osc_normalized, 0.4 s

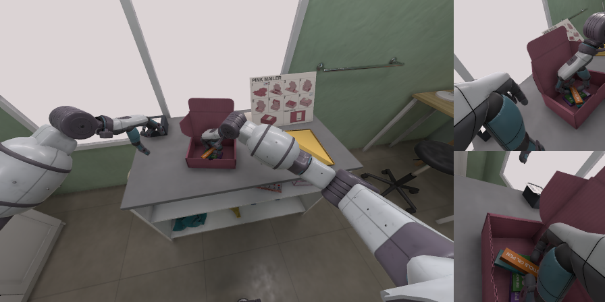R 735 -5 35, 0 2 -100, 75 67 1, 15, tips 24 33 133, 26 83 135, 8 54 93. L 700 234 177, 4 -27 -96, -86 49 -17, 59, tips 21 -4 154, 21 -112 155, 9 -54 93. Base. Head -8 49. Camera 205 -11 634, 65 -9 -75, -14 -99 0

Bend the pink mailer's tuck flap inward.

[-0.004, 0.000, 0.305, 0.000, 0.000, 0.000, 0.74, 0.000, 0.000, 0.000, 0.000, 0.000, 0.000, 0.000, 0.000, 0.000, 0.000, 0.000, 0.000, 0.000, 0.000, 0.000, 0.01, 0.000, 0.000, 0.000, 0.000, 0.000, 0.000, 0.000, 0.000, 0.000, 0.000, 0.000, 0.000, 0.000, 0.000]
